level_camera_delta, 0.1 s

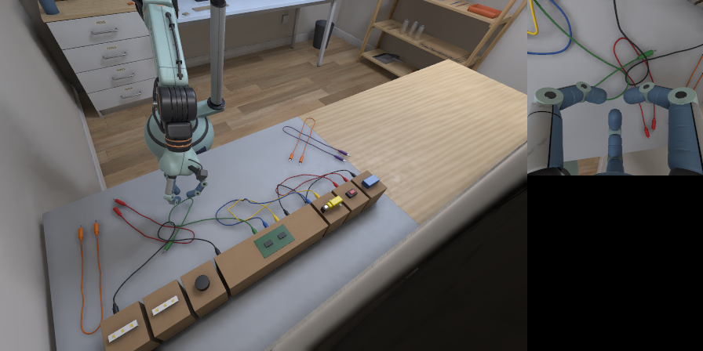R -190 552 361, -8 94 -35, -95 -18 -27, 25, tips 0 -20 133, 17 10 132, -18 10 132. Base. Camera 636, 5 78 63, 100 -6 0

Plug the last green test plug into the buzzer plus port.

R511525511501497499499t500500500i500500500m500500500 B500500500
